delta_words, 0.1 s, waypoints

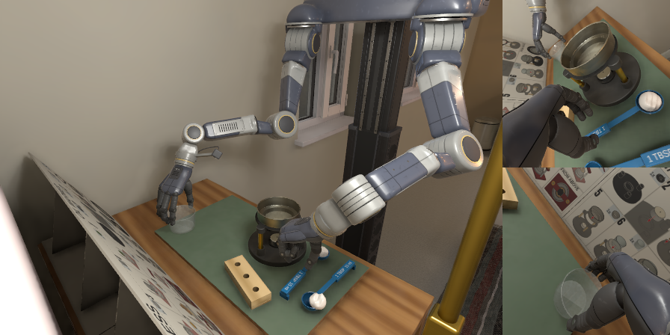R -220 479 755, -1 100 -1, -41 -1 -91, 82, tips 15 0 126, 21 97 126, 4 97 126, -12 94 122, -28 95 107. L 101 468 528, -1 100 0, 76 1 -65, 29, tips 15 -25 125, 23 -69 125, 6 -69 125, -10 -40 66, -22 -39 59. Base. Camera 1364, -1 41 91, 100 2 0

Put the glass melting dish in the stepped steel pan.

R up 4 ccw 1 close 15t501509500i499492501m500499500r500499500l500499501 L right 0 tipaway 0 close 1t500500500i500500500m500500500r500500499l500501499 B500500500
